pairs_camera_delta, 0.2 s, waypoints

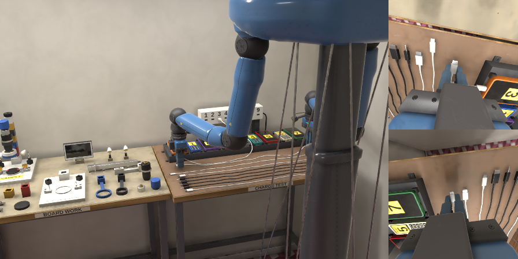R 559 66 1964, 3 94 35, 32 32 -89, 11. L -63 153 1830, 2 94 34, -23 -32 92, 15. Base. Camera 1608, -3 -94 -34

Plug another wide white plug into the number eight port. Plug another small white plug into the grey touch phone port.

R: position x=-28 y=-14 z=-11 rotation rx=-0.2 ry=-8.5 rz=-3.1 grip=-11 | L: position x=+5 y=-14 z=-1 rotation rx=+0.1 ry=+0.0 rz=-0.1 grip=-15 | base forward=+0 left=+0 turn_left=+0.0
